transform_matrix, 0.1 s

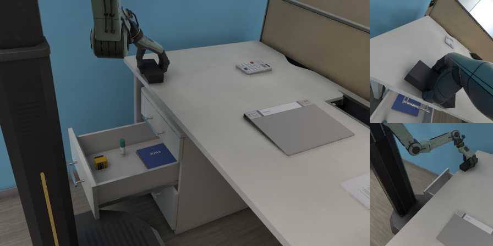R 395 437 777, 2 0 -100, 100 -9 2, 56, tips 20 19 149, 27 95 150, 5 94 150, -17 93 145. Camera -138 -796 1394, 42 72 -55, 88 -46 7
matrix: 0.085 0.996 0.016 0.395 0.996 -0.085 -0.001 0.437 0.000 0.016 -1.000 0.777; gripper: 0.056; thumb: 0.020 0.019 0.149; index: 0.027 0.095 0.150; middle: 0.005 0.094 0.150; ring: -0.017 0.093 0.145

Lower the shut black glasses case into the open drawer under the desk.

matrix: 0.081 0.997 0.017 0.383 0.997 -0.081 0.000 0.429 0.002 0.017 -1.000 0.807; gripper: 0.042; thumb: 0.021 0.045 0.144; index: 0.027 0.079 0.148; middle: 0.005 0.085 0.148; ring: -0.016 0.090 0.145
